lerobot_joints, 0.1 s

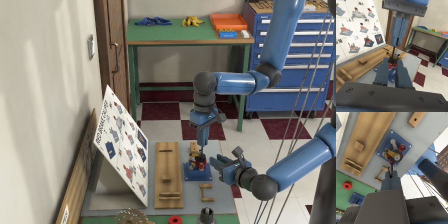R joints -35 8 99 0 -107 81, 406 17 154, 0 0 -100, -71 -70 0, 4. L joints 22 -19 87 84 -79 68, 367 96 128, 48 -86 -17, -87 -49 0, 20. Torso joints 836. Base. Camera 556 1164 881, -2 -88 -47, -100 3 -1
{"right_j1.pos": -35.5, "right_j2.pos": 7.8, "right_j3.pos": 98.7, "right_j4.pos": 0.1, "right_j5.pos": -106.5, "right_j6.pos": 81.1, "right_grip.pos": 5, "left_j1.pos": 21.8, "left_j2.pos": -19.4, "left_j3.pos": 86.7, "left_j4.pos": 83.8, "left_j5.pos": -79.5, "left_j6.pos": 68.5, "left_grip.pos": 21, "t1.pos": 836.0, "forward.pos": 0.0, "left.pos": 0.0, "turn_left.pos": 0.0}

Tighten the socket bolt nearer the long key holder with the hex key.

{"right_j1.pos": -35.4, "right_j2.pos": 7.8, "right_j3.pos": 98.6, "right_j4.pos": 0.2, "right_j5.pos": -106.5, "right_j6.pos": 106.1, "right_grip.pos": 0, "left_j1.pos": 21.8, "left_j2.pos": -19.4, "left_j3.pos": 86.7, "left_j4.pos": 83.8, "left_j5.pos": -79.5, "left_j6.pos": 68.5, "left_grip.pos": 21, "t1.pos": 836.0, "forward.pos": 0.0, "left.pos": 0.1, "turn_left.pos": 0.0}
